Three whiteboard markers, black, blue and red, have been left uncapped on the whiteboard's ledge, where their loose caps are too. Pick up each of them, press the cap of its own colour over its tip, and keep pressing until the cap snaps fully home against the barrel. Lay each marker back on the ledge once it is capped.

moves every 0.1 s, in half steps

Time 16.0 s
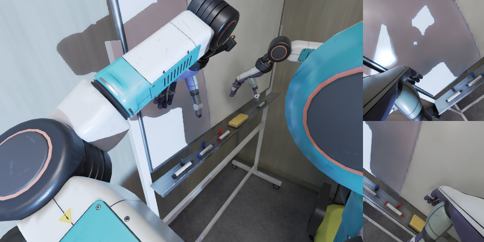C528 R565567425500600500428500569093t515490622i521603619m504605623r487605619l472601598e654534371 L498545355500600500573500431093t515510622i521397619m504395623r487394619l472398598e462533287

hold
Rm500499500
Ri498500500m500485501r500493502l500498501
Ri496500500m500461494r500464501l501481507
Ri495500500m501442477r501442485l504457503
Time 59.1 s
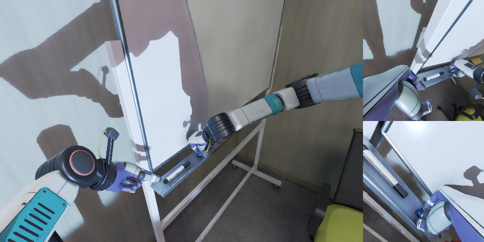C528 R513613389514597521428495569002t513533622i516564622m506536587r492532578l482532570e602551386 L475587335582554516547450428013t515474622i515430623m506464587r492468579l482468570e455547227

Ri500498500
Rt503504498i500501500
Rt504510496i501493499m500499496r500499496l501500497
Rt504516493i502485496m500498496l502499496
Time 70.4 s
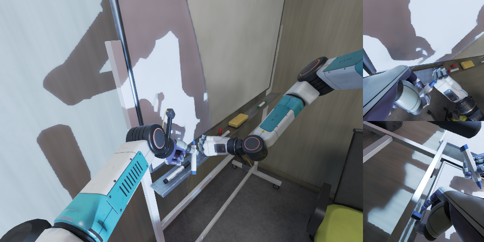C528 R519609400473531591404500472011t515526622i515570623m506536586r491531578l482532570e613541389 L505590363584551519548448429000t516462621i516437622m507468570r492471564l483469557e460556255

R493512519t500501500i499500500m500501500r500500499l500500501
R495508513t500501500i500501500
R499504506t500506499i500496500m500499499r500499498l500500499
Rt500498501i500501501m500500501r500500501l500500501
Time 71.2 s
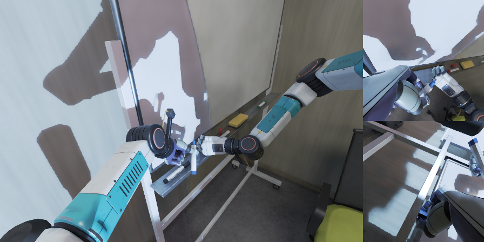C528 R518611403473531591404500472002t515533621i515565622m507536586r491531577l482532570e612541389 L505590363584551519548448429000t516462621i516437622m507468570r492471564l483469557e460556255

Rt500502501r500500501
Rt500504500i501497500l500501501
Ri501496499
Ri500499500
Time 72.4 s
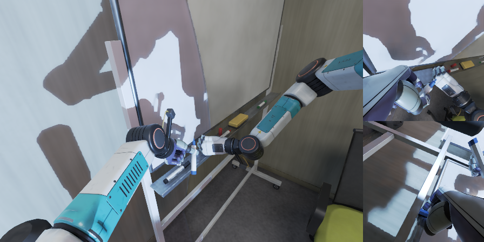C528 R518611403473531591404500472000t515538621i517558621m506533580r492530572l484531562e612541389 L505590363584551519548448429000t516462621i516437622m507468570r492471564l483469557e460556255

Rm500499496r500499496
Ri502488496m500499496r500499496l500500498 L502498501
Rm500499496r500499496l501501498
R501496498m500499496r500500496
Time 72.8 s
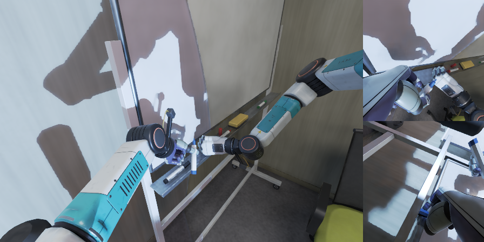C528 R518611403473531591404500472000t515539621i516559621m507532576r492528568l483530559e612541389 L505590363584551519548448429000t516462621i516437622m507468570r492471564l483469557e460556255

R504480493
R505460487m500500497r500500497l500500499e511478505
R502438479496502500500e516466508
R498424472487504500500e521460508
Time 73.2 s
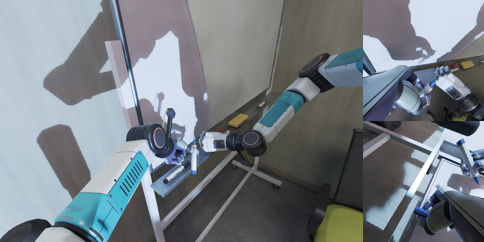C528 R518603400473532591404499472000t515539621i516559621m507532572r492528565l483531557e615537390 L505590363584551519548448429000t516462621i516437622m507468570r492471564l483469557e460556255

R490422470478506500500m500501498r500501498e516460508
R483428471471506499500e503460508
R479434471467506499500
R480438474466508501500
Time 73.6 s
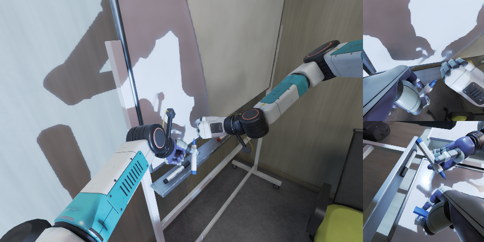C528 R515588394478551583403494477000t515539621i516559621m507533570r492529564l483531556e616528392 L505590363584551519548448429000t516462621i516437622m507468570r492471564l483469557e461556255

R480440474466508501500
R480440474466508501500
R480440474464508500500
R480444472467508499500e486462506
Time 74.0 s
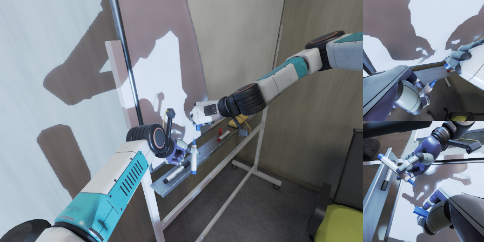C528 R511576388482571569402489486000t515539621i516559621m507533570r492529564l483531556e615521393 L505590363584551519548448429000t516462621i516437622m507468570r492471564l483469557e461556255

R480462468471506499500t504515493r499500498e481470506 Lt502487495
R484482465476504499500e476484504
R489504468485504499500e478498504
R495518475
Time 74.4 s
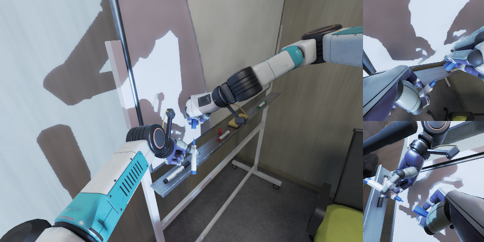C528 R507571381485581556401487491000t517539621i516559621m507533570r492529564l483531556e610517394 L505590363584551518548448429000t516462621i516437622m507468570r492471564l483469557e461556255

R501514485499500502500
hold
hold
hold
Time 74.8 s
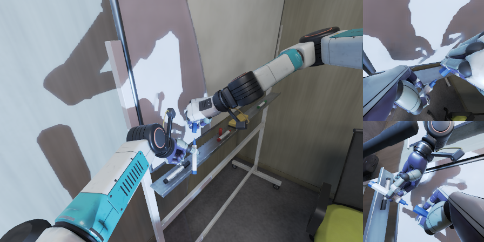C528 R507574379484582555401487492000t517539621i516559621m507533570r492529564l483531556e609518394 L505590363584551518548448429000t516462621i516437622m507468570r492471564l483469557e460556255

hold
hold
L501500498
hold
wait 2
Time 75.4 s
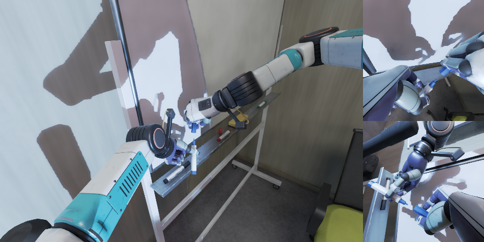C528 R507574379484582555401487492000t517539621i516559621m507533570r492529564l483531556e609518394 L505590363584551519548448429000t516462621i516437622m507468570r492471564l483469557e460556255

R500510491502498496500
R499522484503496495500
R497522483
R498518486
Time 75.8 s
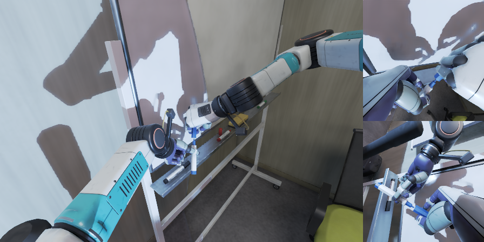C528 R507578376485581556401489490000t517539621i516559621m507533570r492529564l483531556e606520394 L505590363584551519548448429000t516462621i516437622m507468570r492471564l483469557e460556255

R500514487
R500514487t501515494
R498514486
R498516486
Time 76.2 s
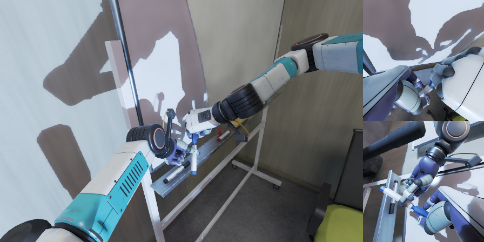C528 R506581373485582556401489490000t516539621i516559621m507533570r492529564l483531556e604523394 L505590363584551519548448429000t515462621i516437622m507468570r492471564l483469557e460556255

R500516487
R499514488
R500508491
hold
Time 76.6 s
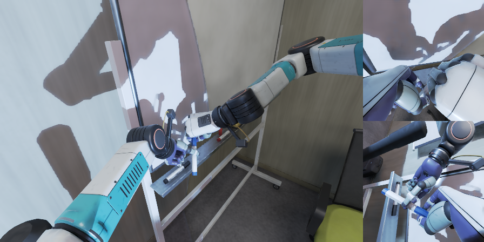C528 R506583371485581556401489490000t515539621i516559621m507533570r492529564l483531556e602525394 L505591363584551518548448429000t515462621i516437622m507468570r492471564l483469557e460557255

R502498501
R503494504
R501496503
R500498500
